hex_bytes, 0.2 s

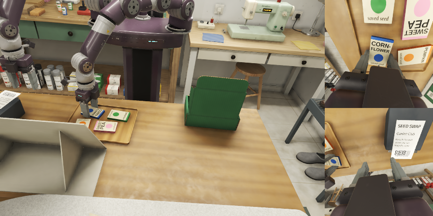R -504 521 755, 0 100 -1, -100 0 4, 65. L -265 635 756, 0 100 0, -31 0 -95, 53. Base. Camera 1473, 4 62 78, 100 -7 0

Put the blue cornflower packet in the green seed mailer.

7FF7F48028008008004EF8008007F480080080088A800800800
